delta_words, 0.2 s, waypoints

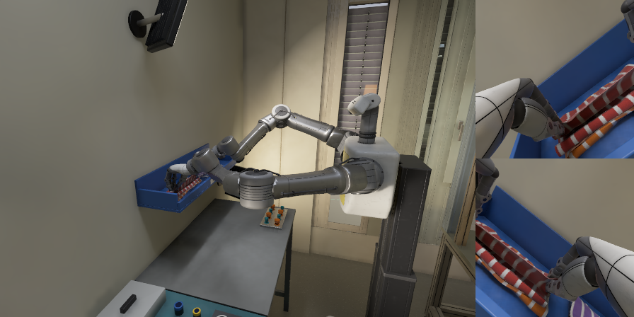R -222 443 1291, -38 92 5, -91 -38 14, 0, tips 17 44 135, 24 55 136, 7 51 135, -11 52 132. L -287 442 1094, -35 93 14, 86 38 -35, 0, tips 17 -43 136, 19 -55 135, 7 -52 136, -11 -51 131. Base. Camera 831, 0 28 96, 100 1 0

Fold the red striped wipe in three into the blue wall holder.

R left 9 up 18 away 2 tipleft 2t503524490i497484493m499493496 L left 10 up 17 away 3 tipaway 1 tipleft 2t503474490i502516494m499508496r500500500 B500500500
